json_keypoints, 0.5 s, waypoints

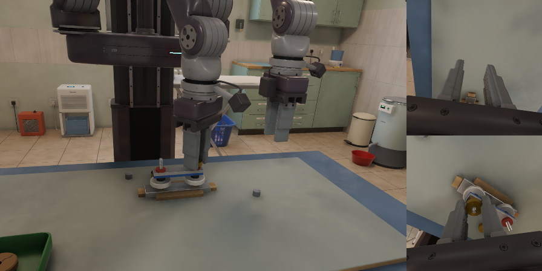R 472 57 78, -1 0 -100, 68 -73 -1, 25. L 452 235 120, 0 0 -100, 100 1 0, 33. Base. Camera 952 -72 308, -90 27 -34, 26 96 6
{"right": {"points": [473.3, 57.2, 198.2, 456.9, 73.4, 78.3, 487.5, 40.8, 78.1]}, "left": {"points": [451.9, 235.2, 240.4, 478.8, 234.9, 120.5, 425.8, 234.5, 120.4]}, "base": [0.0, 0.0, 0.000]}

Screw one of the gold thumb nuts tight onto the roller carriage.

{"right": {"points": [473.1, 58.1, 198.3, 443.5, 49.1, 78.5, 500.8, 66.0, 78.0]}, "left": {"points": [451.7, 235.0, 240.6, 478.6, 234.7, 120.7, 425.6, 234.3, 120.5]}, "base": [0.1, -0.1, 0.000]}
